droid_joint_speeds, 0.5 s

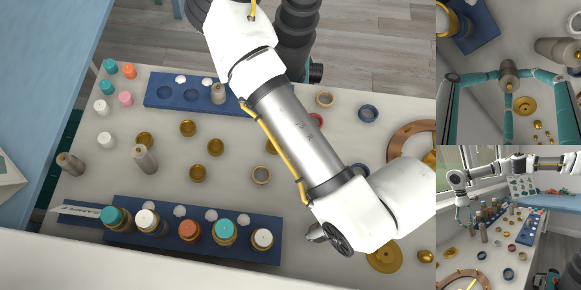R joints 101 1 -110 43 -73 79 99, 694 72 106, 1 0 -100, -51 86 0, 30, tips 0 -20 198, 19 12 199, -19 11 199. Torso joints 261. Base. Camera 812 -128 779, -38 -8 -92, -14 99 -3

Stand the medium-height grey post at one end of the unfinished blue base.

[0.24, 0.63, -0.07, 1.00, -0.05, -0.10, 0.31, 0.91, 0.000, 0.000, 0.000, 0.000, 0.000, 0.000, 0.000, 0.000, 0.000, 0.002, 0.000, 0.000, 0.000]
